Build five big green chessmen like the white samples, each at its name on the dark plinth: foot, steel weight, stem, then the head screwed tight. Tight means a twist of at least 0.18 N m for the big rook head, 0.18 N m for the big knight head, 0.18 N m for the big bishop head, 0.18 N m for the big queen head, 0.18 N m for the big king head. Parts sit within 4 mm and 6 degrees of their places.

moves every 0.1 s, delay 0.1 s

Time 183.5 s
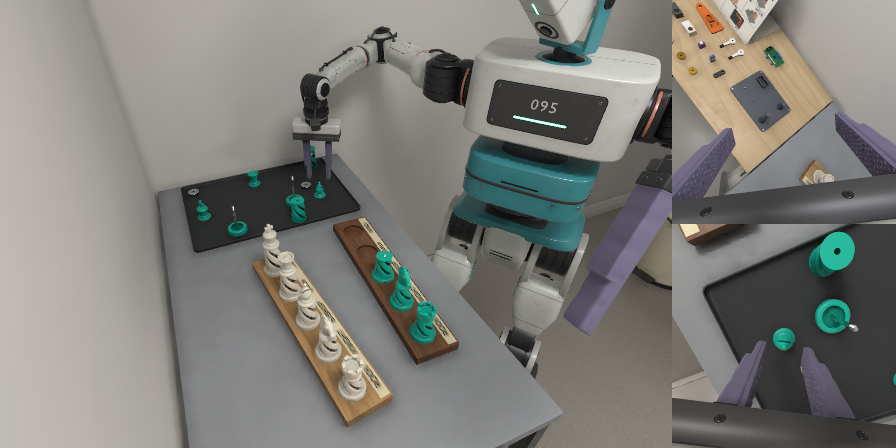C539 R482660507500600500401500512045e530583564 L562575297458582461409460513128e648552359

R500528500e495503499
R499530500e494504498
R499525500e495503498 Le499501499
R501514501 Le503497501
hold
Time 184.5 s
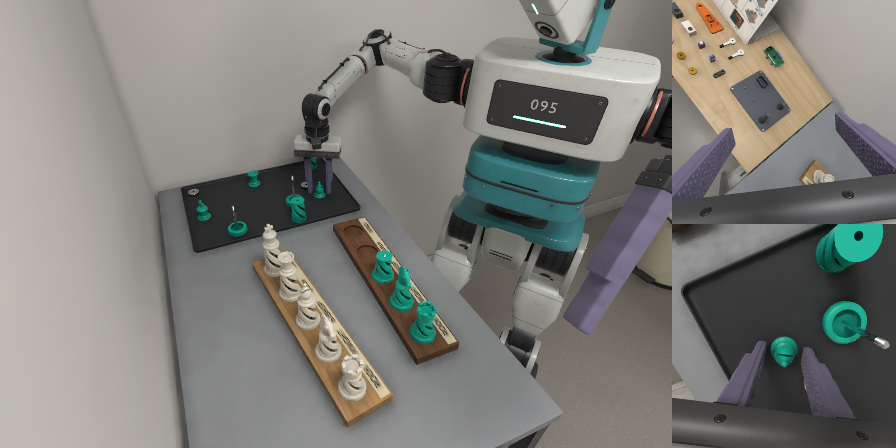C539 R482674507500600500401500512045e527584563 L562575297458582461409460513128e648551359

hold
R500500500500500500476
hold
R500498498500498500500
R503491489500489500500
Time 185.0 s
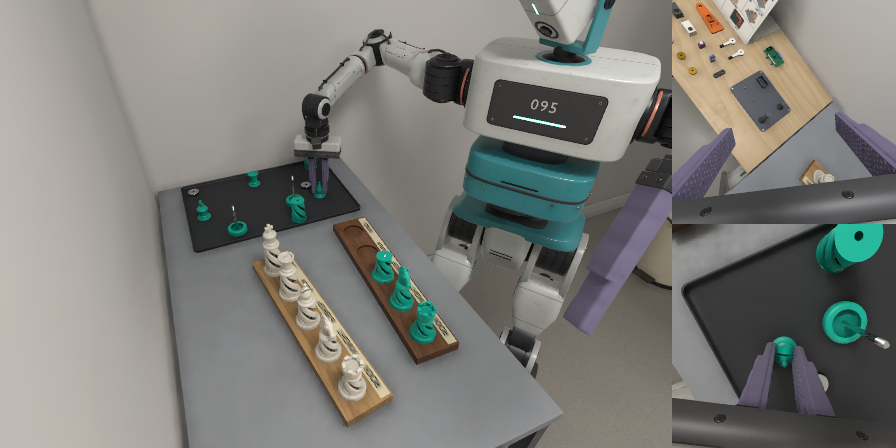C539 R482673507500600500401500511022e527584563 L562575297458582461409460513128e648551359

R506484478500478500500
R510484467500467500500e482499491
R512487458500458499500e473502486
R513488455500455500500e469502481
R513488455500455500500e467501478
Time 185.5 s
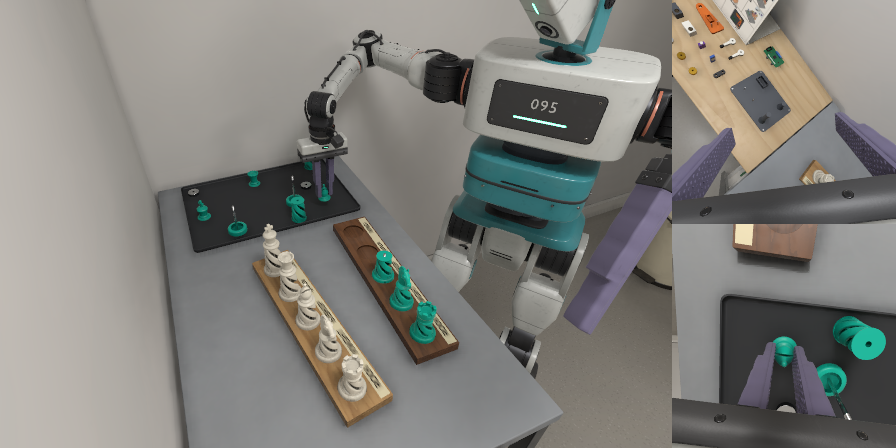C539 R487666491500600500411500455022e519584559 L562575297458582461409460513128e648551359

R513488455500455500500e467501475
R514488456500455499500e466501470
R515488456500454499500e468501467
R516488456499454500500
R517488457499455500500
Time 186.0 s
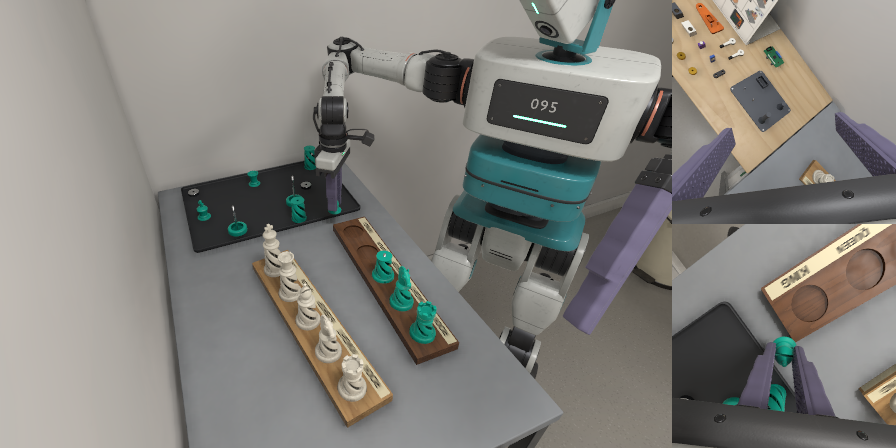C539 R495659466500600501478501402022e501584542 L562575297458582461409460513128e648551359

R518488458500455500500
R519488459500455500500
R521488459500455499500
R522488460500455499500
R523488460499454499500
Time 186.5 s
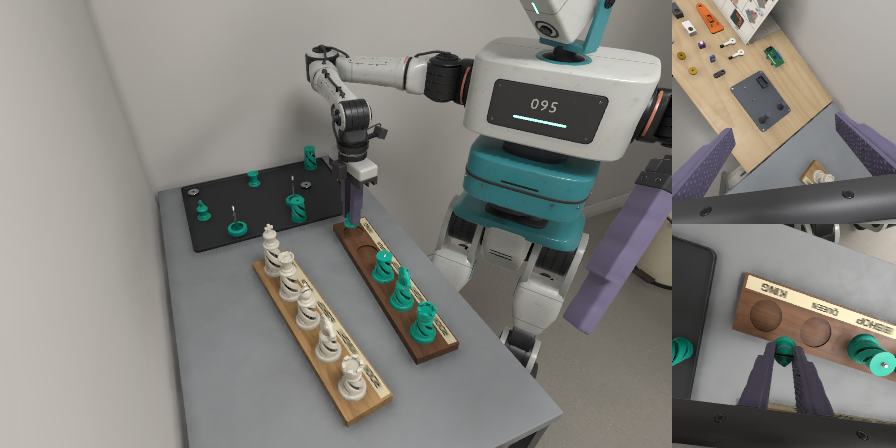C539 R506653443500600501561501420022e487583518 L562575297458582461409460513128e648551359

R523488460499454500500e491493452
R524488461499455500500e495491450
R522488463500455500500e498493453
R520491466500457499500e501496458
R515501474499469499500e502499471
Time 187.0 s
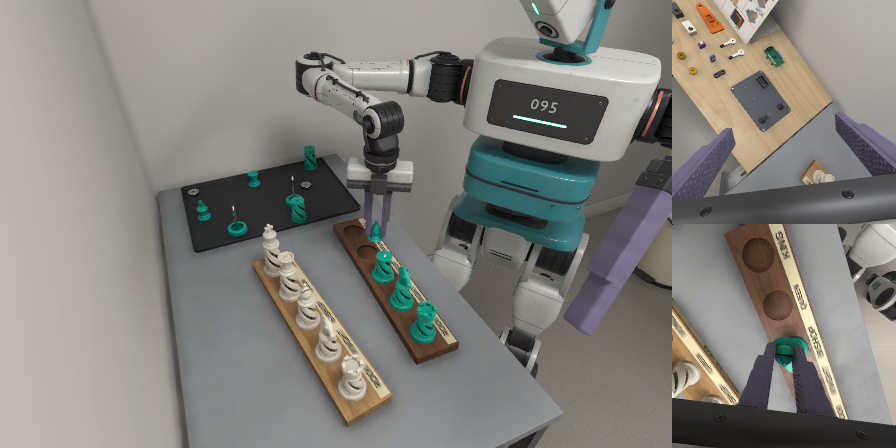C539 R519646422499600501600501496022e483580490 L562575297458582461409460513128e648551359

R510510484499484500500
R505509492499494500500
hold
R500501500500500500500
hold
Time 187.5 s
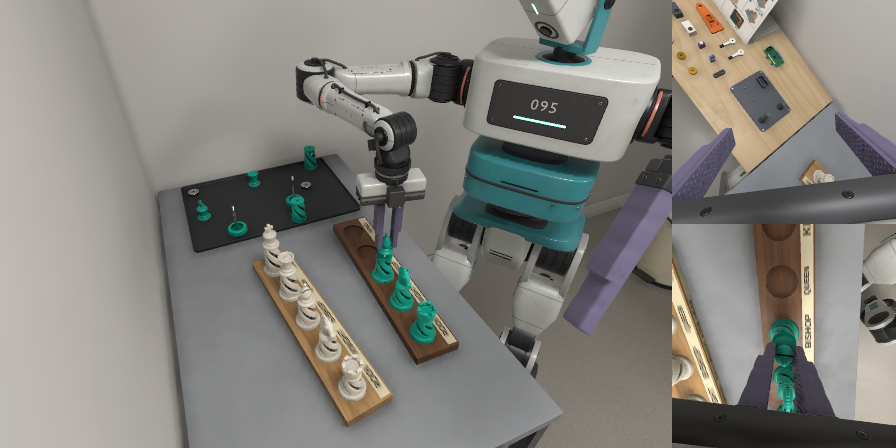C539 R523649416500600500598500519022e484580480 L562575297458582461409460513128e648551359

R500501501500498500500
R500505501500490500500
R499509501500483500500
R499510501500487500500
R500508500500497500500
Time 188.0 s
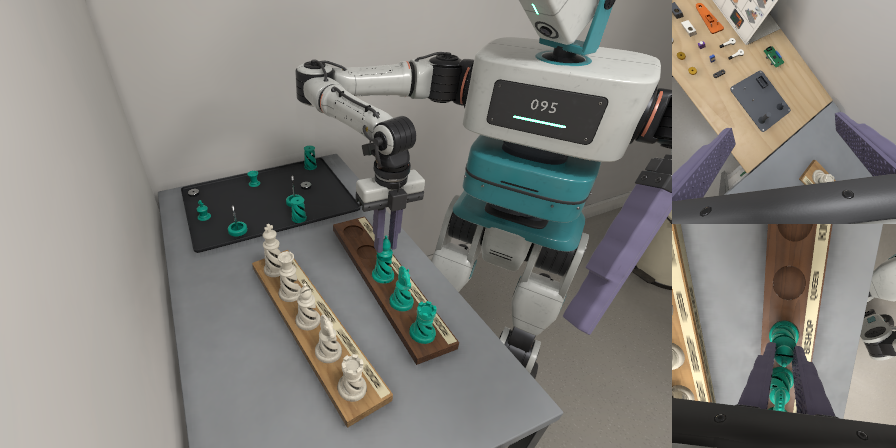C539 R523651416500600500594500535022e484581480 L562575297458582461409460513128e648551359

R501506500500511500500
R500504500500524500500
R499504500500540500500
R499504500500553500500e500500501
R500503500500558501500e500499499
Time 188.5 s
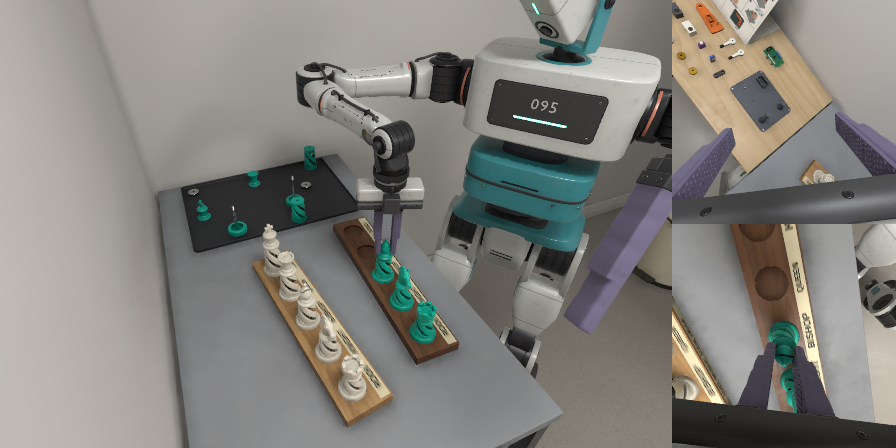C539 R523653416501600500600499491022e484583480 L562575297458582461409460513128e648551359

R500503500500559501500
R500504500500560500500
R500504500500560500500e500500501
R500504500500559500500e500497500
R500504500500559500500
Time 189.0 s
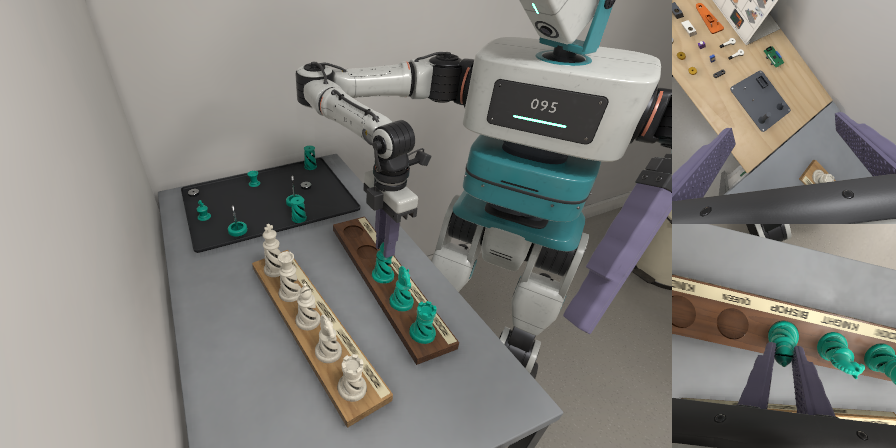C539 R523653416500600499535499406022e484583480 L562575297458582461409460513128e648551359

R500504500501560500500
R500504500501560500500
R499504500500559500500
R499504500500559500500e501499501
R499504500500560500500
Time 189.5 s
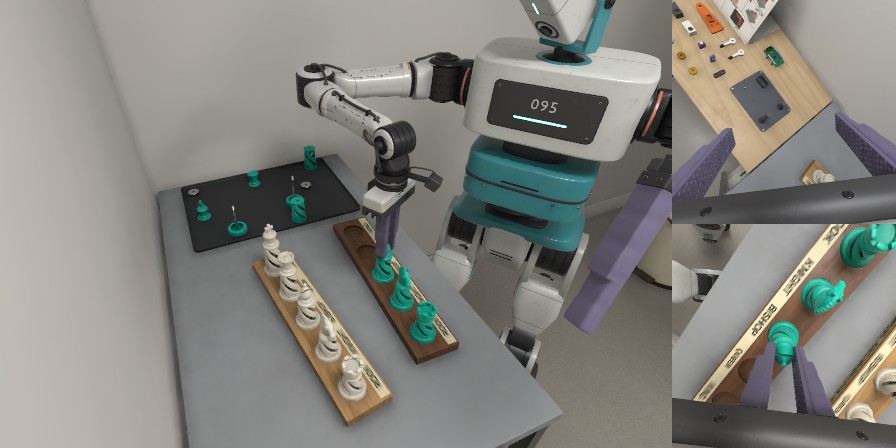C539 R523653416499600500432500427022e484583480 L562575297458582461409460513128e648551359

R499504500500560500500
R499504500500559499500
R499504500500559499500e499501502
R500504501500560500500e499500501
R500504501500560500500e501500500
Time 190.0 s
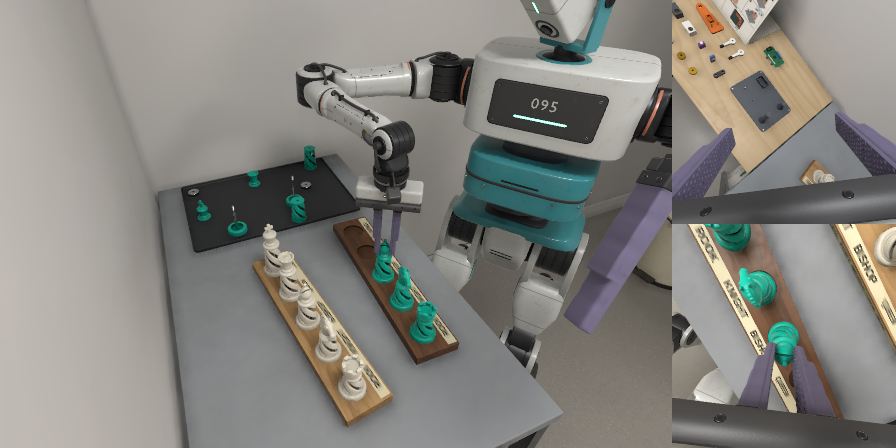C539 R523653416500600500405500530022e484583480 L562575297458582461409460513128e648551359

R500504501500559500500e499502501
R499504501500559500500e500502501
R499504501500560500500e499502502
R500504501500560500500e500501502
R500504501500559500500e500501500
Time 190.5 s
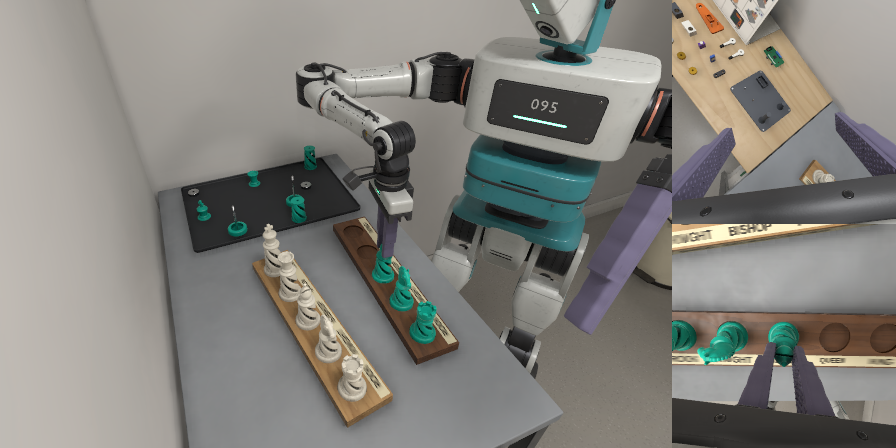C539 R523653416500600500486500599022e484583480 L562575297458582461409460513128e648551359

R500503501500557500500e500501501
R500502501500546500500
R500500500500533500500
R500500500500518500500
hold
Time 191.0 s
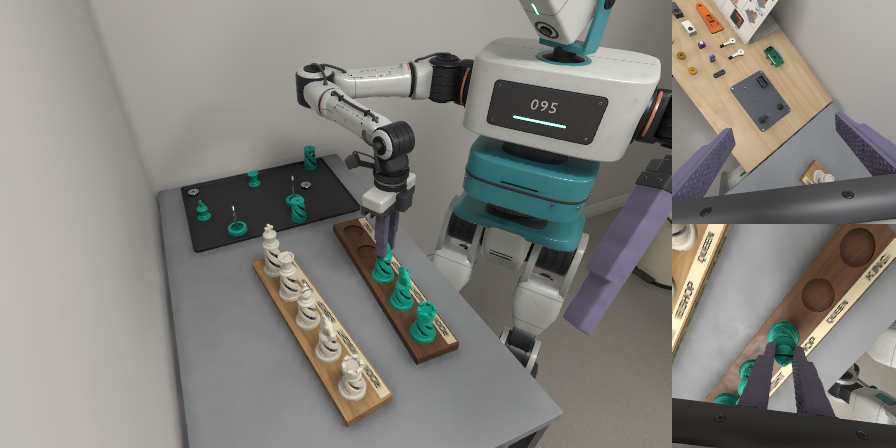C539 R523653416500600501561499579022e484583480 L562575297458582461409460513128e648551359

hold
R500500500499500500514
R500500500500500500511
hold
hold
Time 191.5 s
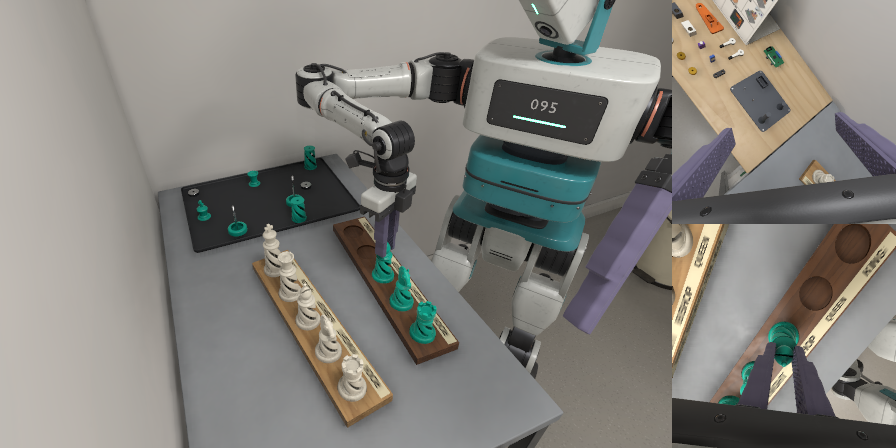C539 R523653416500600501565499576032e484583480 L562575297458582461409460513128e648551359

R500500500499496500500
R500502500499476500500
R500505500500454500500
R499504500500444500500e500499499
R499501500500442500500e500497500
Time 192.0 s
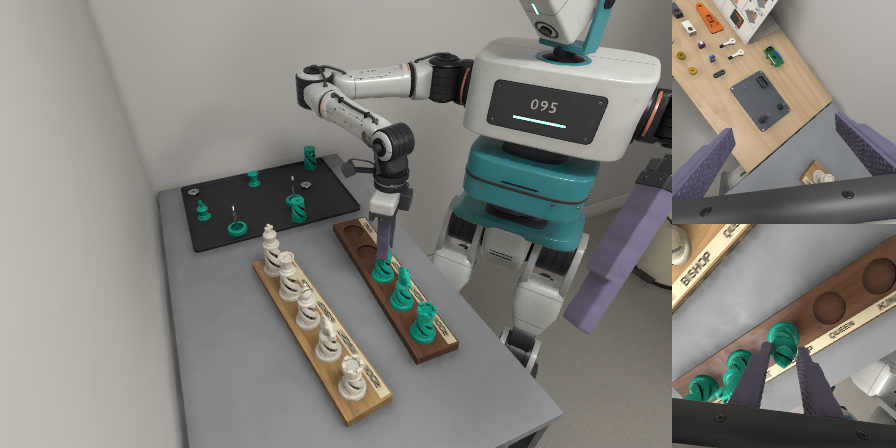C539 R523654416500600500523500597033e484584480 L562575297458582461409460513128e648551359

R500500500500441501500
R500500500500441500500
R500500500500442500500
R500500500500442500500e499498500
R500500500500442500500
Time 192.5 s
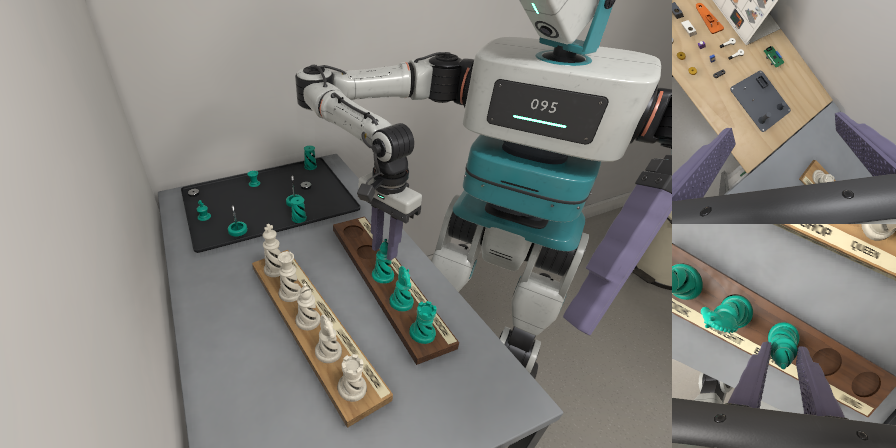C539 R523654416500600500430500572033e484584480 L562575297458582461409460513128e648551359

R500500500500442500500
R500500500500442500500e499499499
R500500500500442501500
R500500500500442501500
R500500500500442500500e499499500
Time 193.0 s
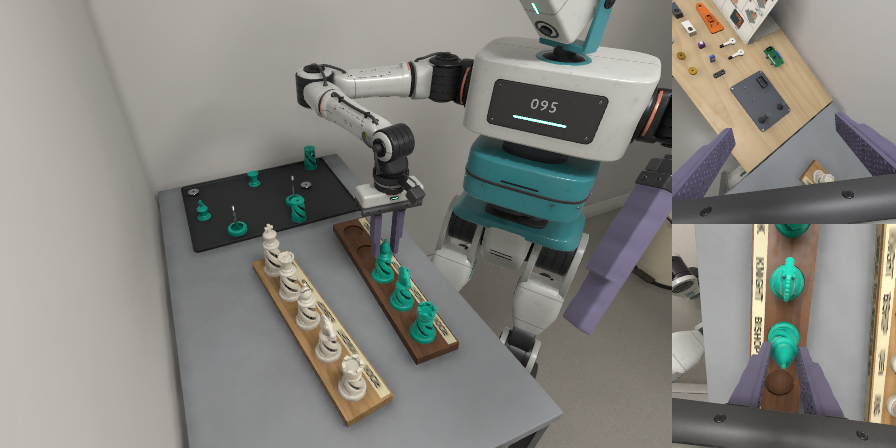C539 R523654416500600500409500459033e484583480 L562575297458582461409460513128e648551359

R500500500500442500500
R500500500500442500500
R500500500500442500500e499499500
R500500500500442500500
R500500500500442500500
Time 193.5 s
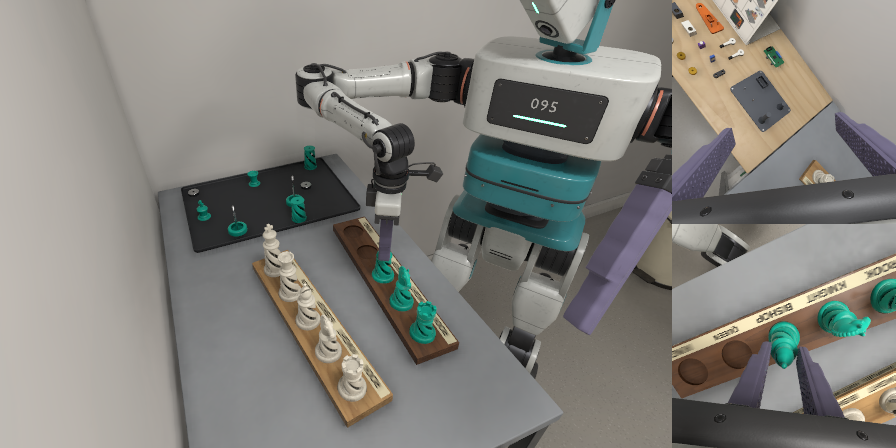C539 R523654416500600500496500400033e484583480 L562575297458582461409460513128e648551359

R500500500500442500500e499499500
R500500500500442500500
R500500500500442500500
R500500500500442500500e499499501
R500500500500442500500
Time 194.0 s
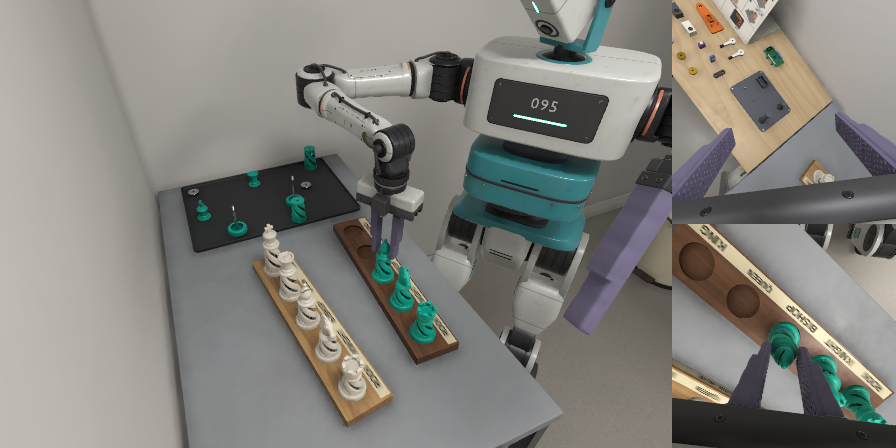C539 R523654416500600500588500453033e484583480 L562575297458582461409460513128e648551359

R500500500500442500500
R500500500500446500500e500498501 Le500500501
R500500500500466500500
hold
hold
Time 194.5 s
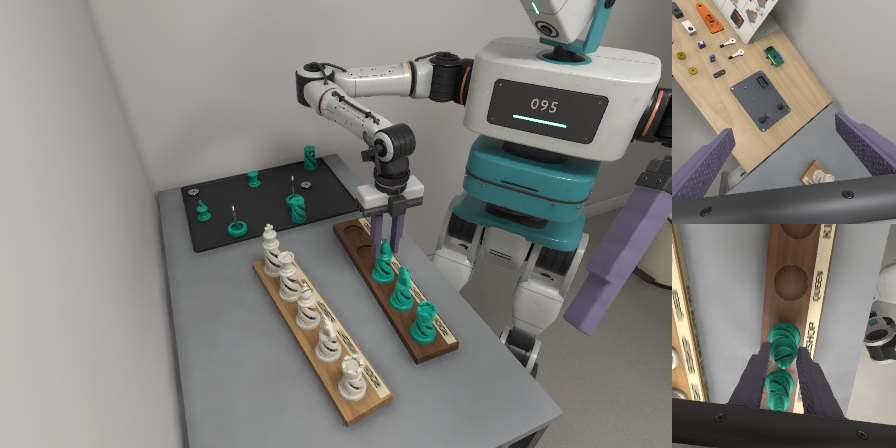C539 R523654416499600500593500536033e484583480 L562575297458582461409460513128e648551359

hold
R500500500500500500467
hold
hold
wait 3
R500501500500506500500
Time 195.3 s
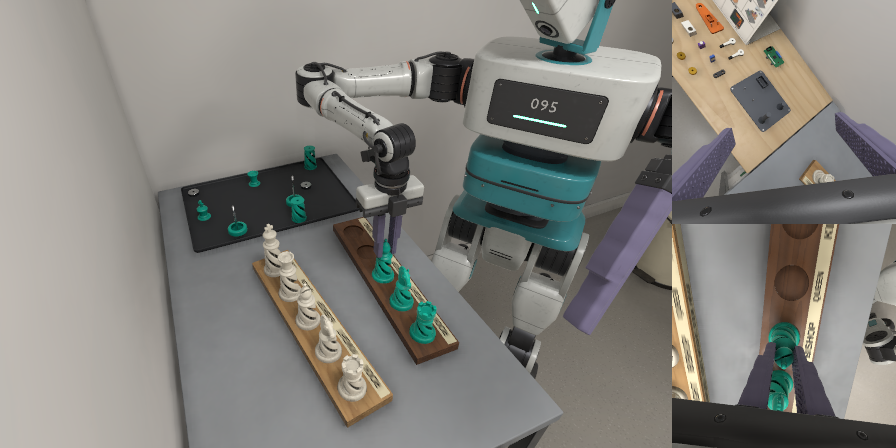C539 R523654416500600500593500536022e484583480 L562575297458582461409460513128e648551359

R500503500500517499500
R500504500500532499500
R500504500500547500500
R500505500500556500500e499502500
R500505500500559500500e500500501
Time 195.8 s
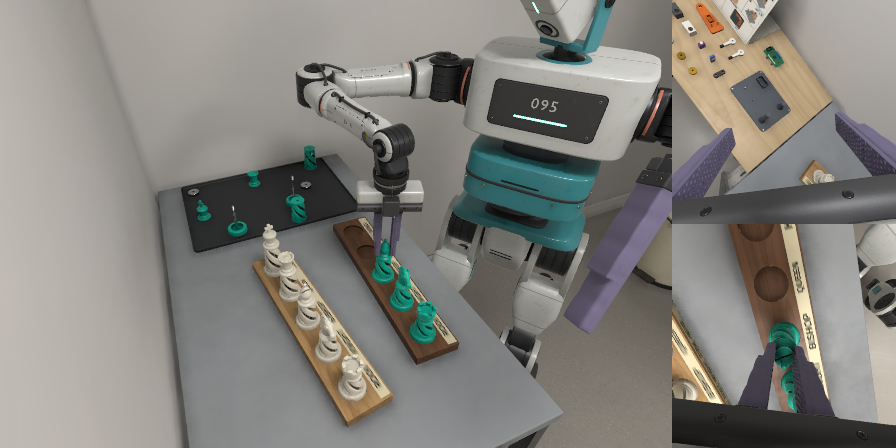C539 R523654416500600500600500490022e484583480 L562575297458582461409460513128e648551359

R500505500500559500500e500501501
R500505500500559500500e499502501
R500505500500559500500e500502501
R499505500500559500500e500502501
R499505500500560500500e499502501
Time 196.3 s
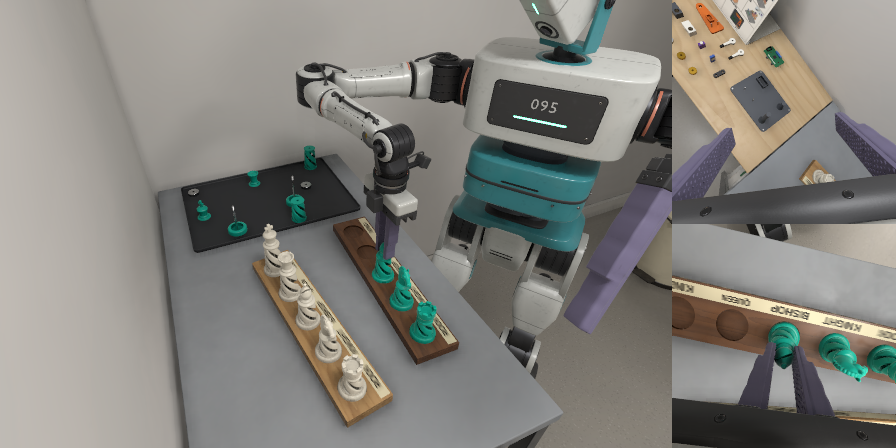C539 R523654416500600500545500411022e484583480 L562575297458582461409460513128e648551359

R499505500500560500500e500502500
R500505500500559500500
R500505500500559500500
R500505500500559500500
R499505500500559500500e500501500
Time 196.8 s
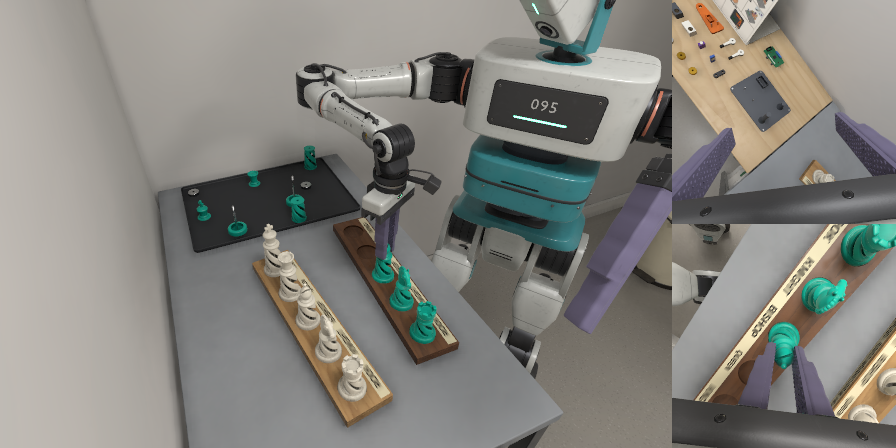C539 R523654416500600500431500428022e484584480 L562575297458582461409460513128e648551359

R499505500500559500500
R500505500500559500500
R500505500500559500500
R500505500500559500500e500499499
R500505500500559500500
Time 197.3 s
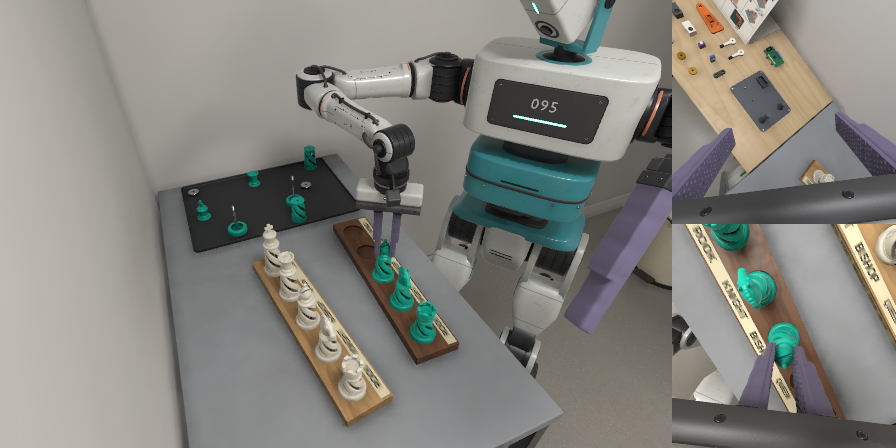C539 R523654416500600500405500531022e484585480 L562575297458582461409460513128e648551359

R500505500500559500500
R500505500500560500500
R500505500500560500500
R500505500500559500500e499501502
R500505500500559500500e499500502
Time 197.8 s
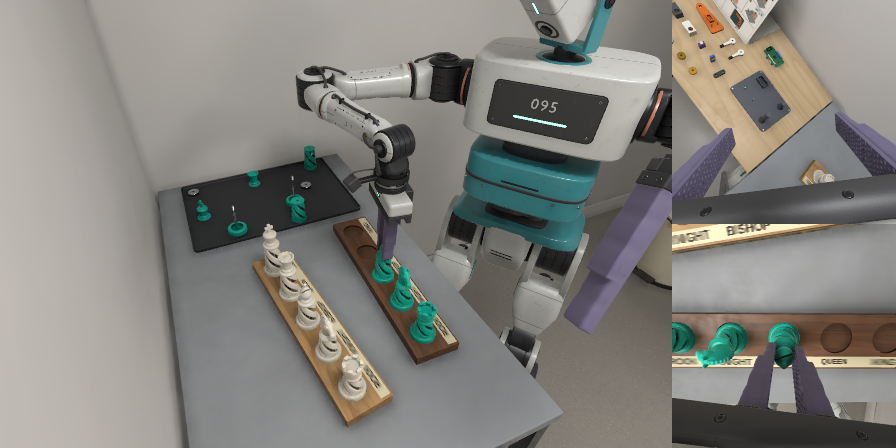C539 R523655416500600500487500599022e484585480 L562575297458582461409460513128e648551359

R500504500500552500500e500502500
R500502500500539500500e500502500
R500500500500525500500
hold
hold
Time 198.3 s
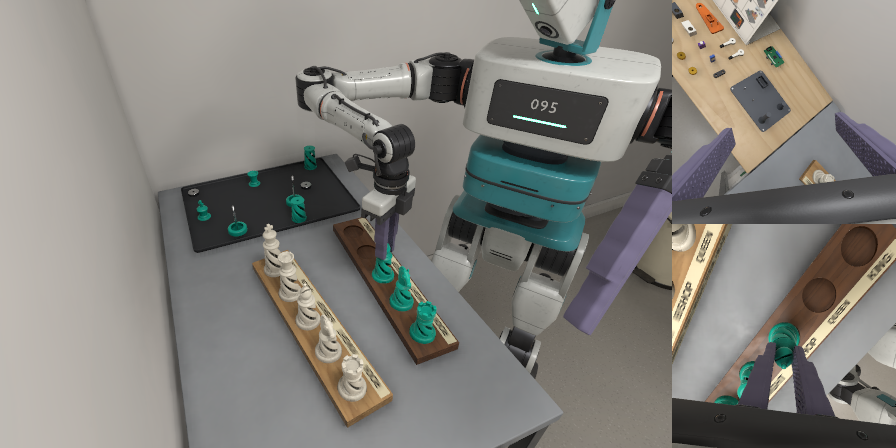C539 R523655416500600501564500577022e484585480 L562575297458582461409460513128e648551359

hold
R500500500500500500514
R500500500500501500511
hold
R500500500500500500500
hold
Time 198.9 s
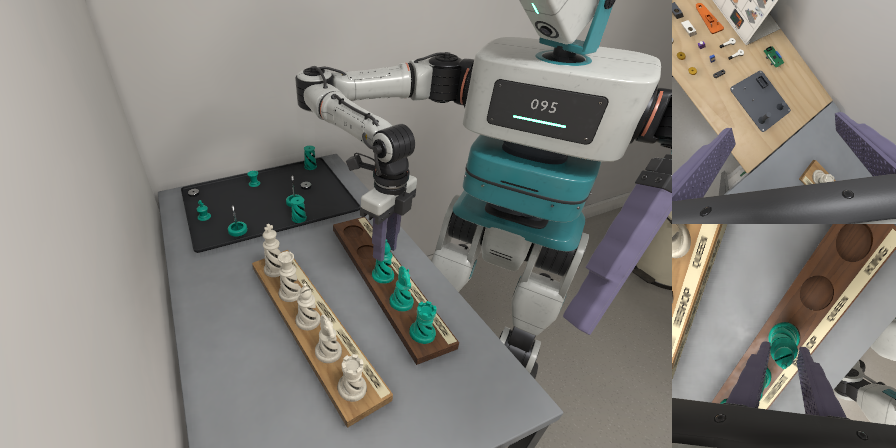C539 R523654416500600500566500575036e484585480 L562575297458582461409460513128e648551359

hold
R500501500500487500500
R500500500500463500500
R500500500500447500500e499498502
R500500500500442500500
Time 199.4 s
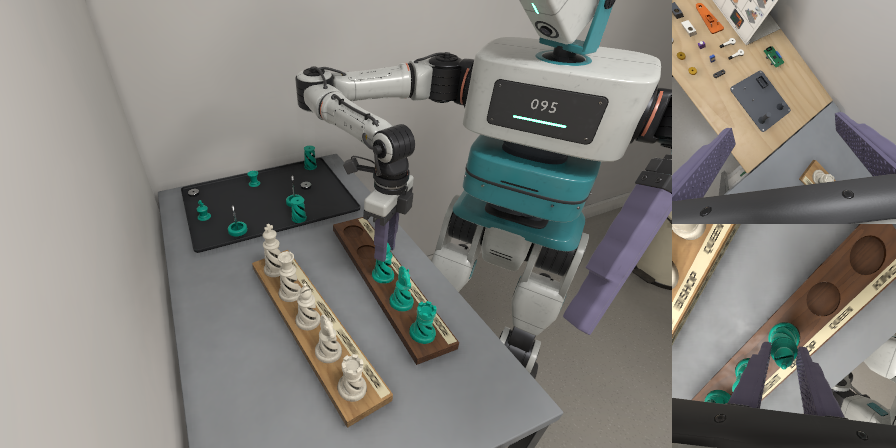C539 R523655416500600500544500590033e484585480 L562575297458582461409460513128e648551359

R500500500500442500500
R500500500500442500500e500497499
R500500500500441500500
R500500500500441500500
R500500501500442500500
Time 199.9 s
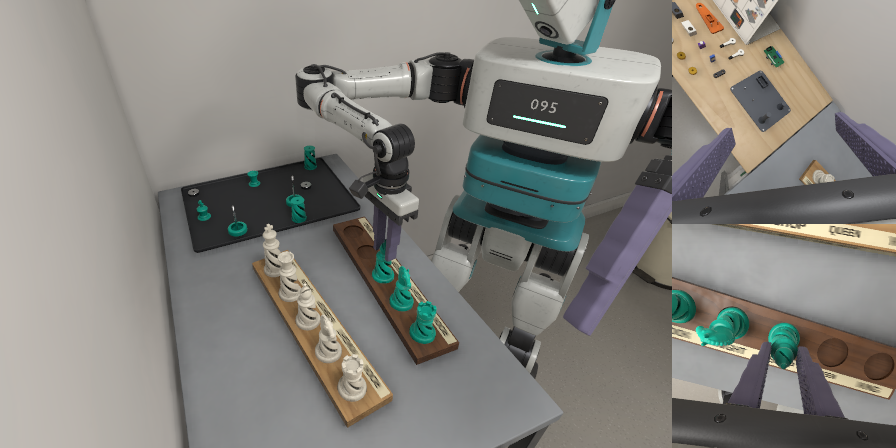C539 R523655416500600500448500586033e484584480 L562575297458582461409460513128e648551359

R499500500500442500500
R500500500500442500500e500497499
R500500500500442501500
R500500500500442501500
R500501500500442500500
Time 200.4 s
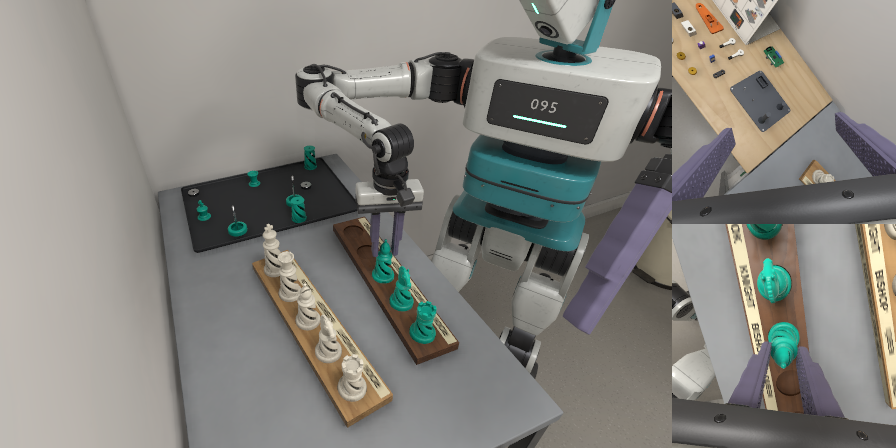C539 R523654416500600500402500480033e484584480 L562575297458582461409460513128e648551359

R500500500500442500500e500498499
R500500500500442500500
R500500500500441500500
R500500500500441500500
R500500500500442500500e499497500
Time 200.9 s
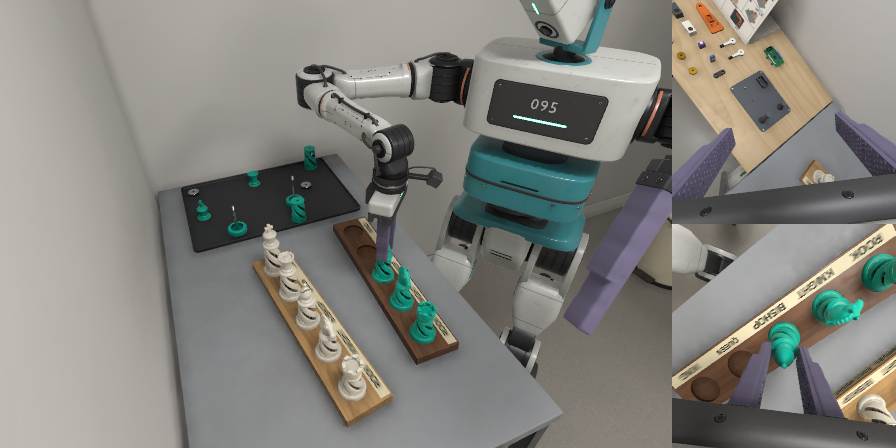C539 R523655416500600500475500403033e484584480 L562575297458582461409460513128e648551359

R500500500500442500500
R500500500499442500500
R500500500499442500500
R499500500500442500500e499499500
R500500500500442500500
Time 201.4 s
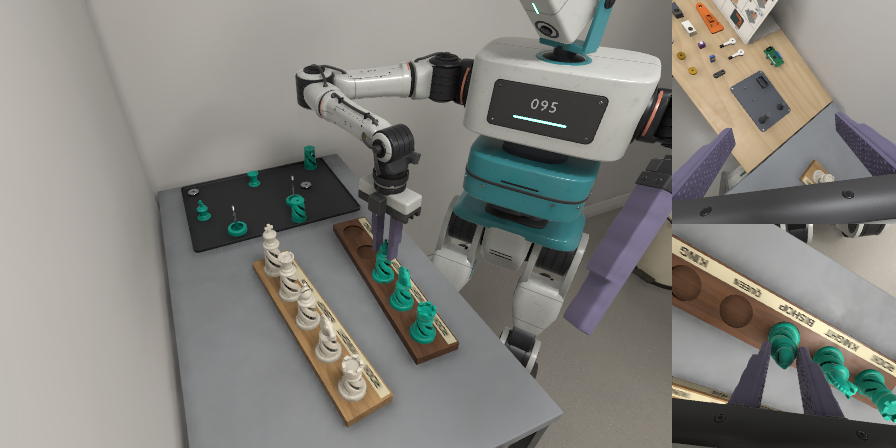C539 R523655416500600500576500435033e484584480 L562575297458582461409460513128e648551359

R500500500500442500500
R500500500500442500500e499498500
R500500500500455500500
R500500500500478500500
hold
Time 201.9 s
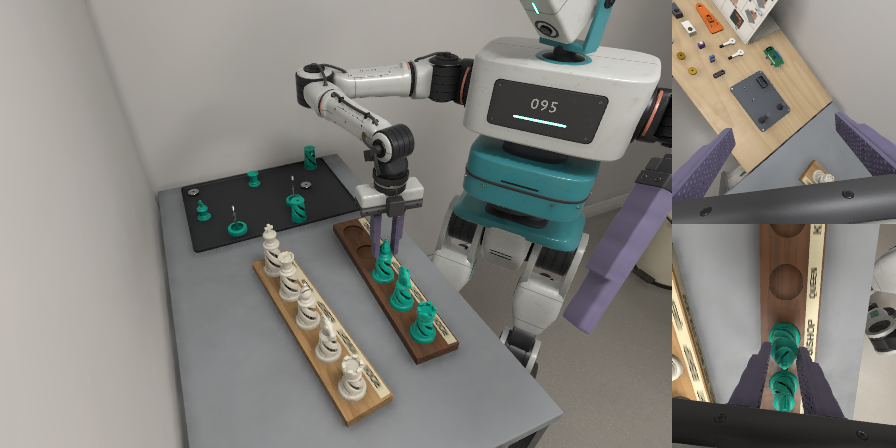C539 R523655416500600500597500526033e484583480 L562575297458582461409460513128e648551359

hold
R500500500500501500467
hold
hold
hold
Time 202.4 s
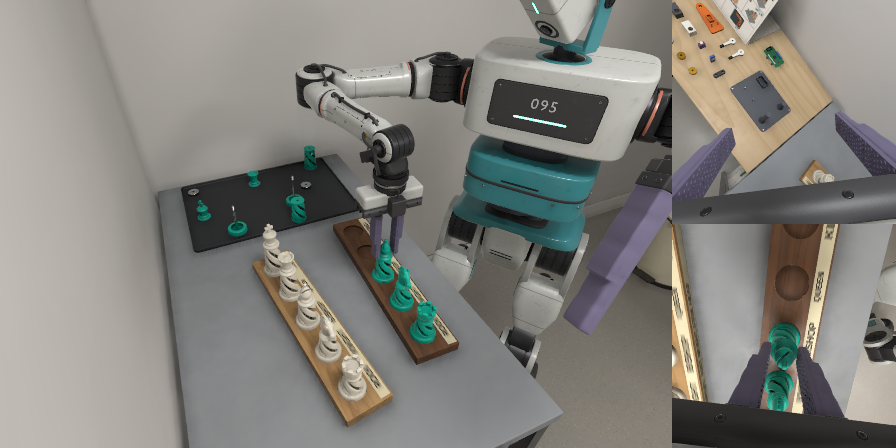C539 R523655416500600500593500536033e484583480 L562575297458582461409460513128e648551359

hold
hold
R500500500500502500500
R500502500500512500500
R500504500500524500500
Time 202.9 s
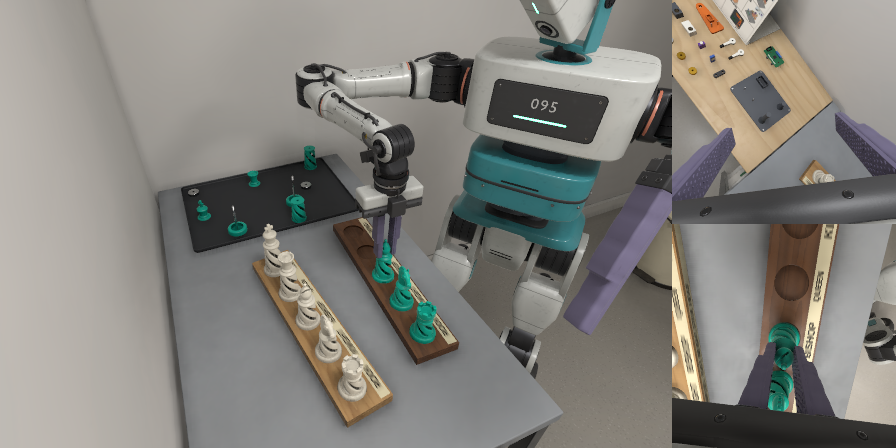C539 R523655416500600500594500535022e484583480 L562575297458582461409460513128e648551359

R500504500500539500500
R500504500500552500500e499500501
R500504500500558500500e500499500
R500504500500559500500e500501500
R500504500500560500500e500502500
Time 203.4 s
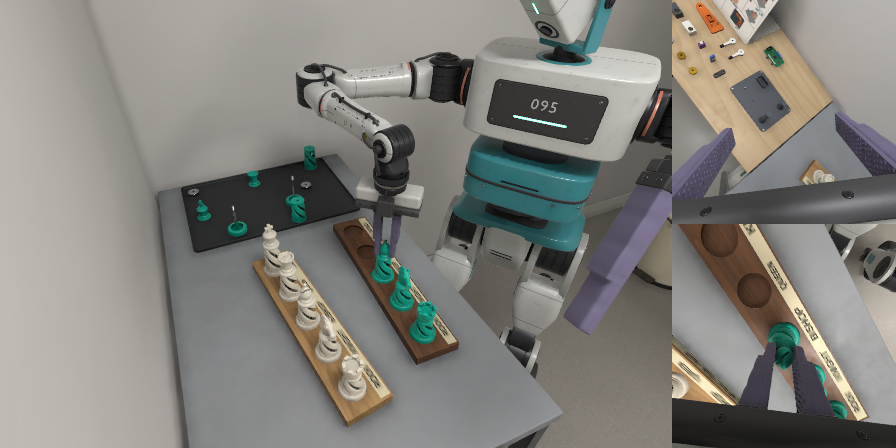C539 R523655416500600500595500469022e484583480 L562575297458582461409460513128e648551359

R499504500500560500500e500502501
R499504500500559500500e500501500
R499504500500559500500
R499504500500559500500
R499504501500559500500
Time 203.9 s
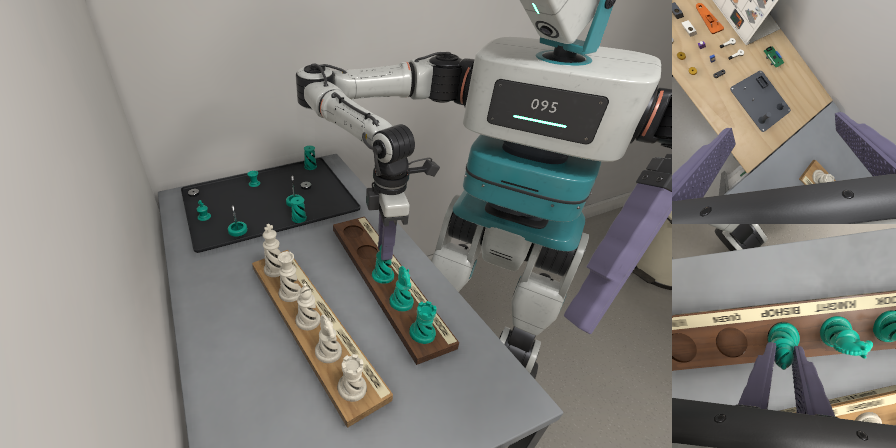C539 R523655416500600500502500400022e484584480 L562575297458582461409460513128e648551359

R499504501500560500500
R499504501500560500500e500499500
R499504501501559500500
R499504501501559500500
R500504501500559500500
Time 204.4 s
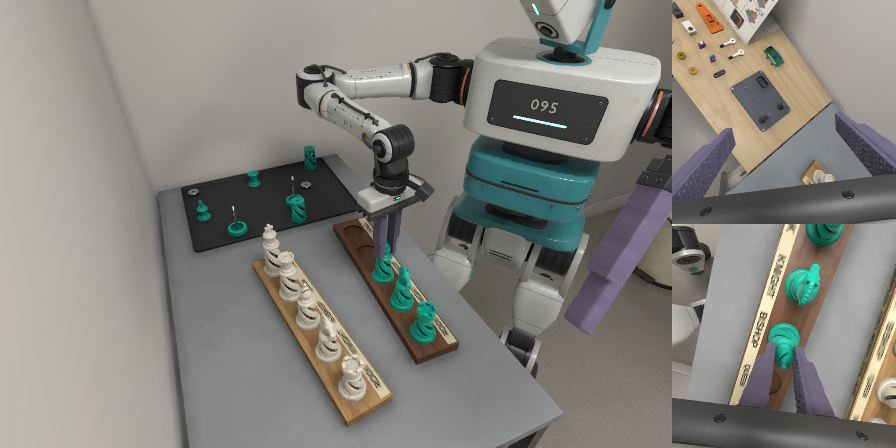C539 R523655416500600500411500455022e484584480 L562575297458582461409460513128e648551359

R500504501500559500500
R500504501501559500500e499500501
R500504501501559500500e499499501
R500504501500560500500e500500500
R500504501500560500500
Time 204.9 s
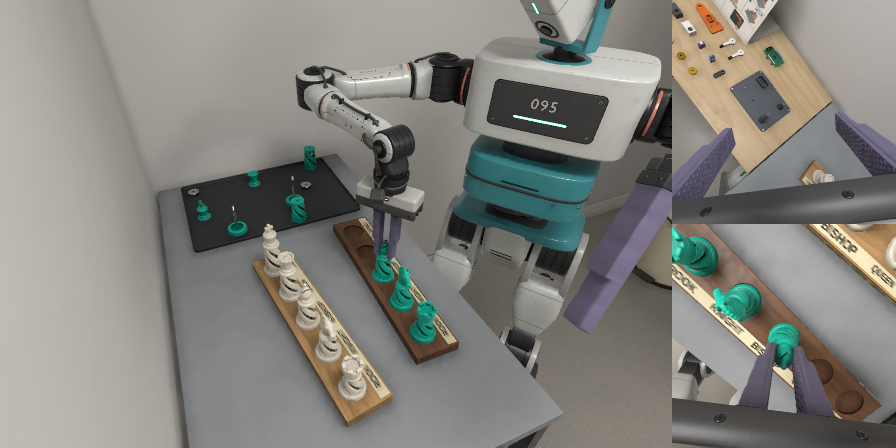C539 R523655416500600500420500561022e484585480 L562575297458582461409460513128e648551359

R500504501500559499500
R500504501500559499500
R500504501500559500500
R501504500500557500500e500499499
R500502500500546499500
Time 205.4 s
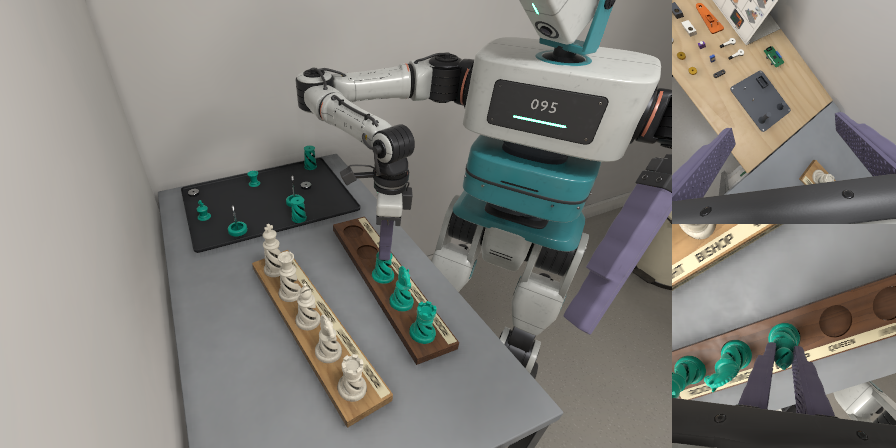C539 R523655416500600500520500598022e484586480 L562575297458582461409460513128e648551359

R500500500500532499500
R501500500500517500500
R501500500500506500500
hold
hold
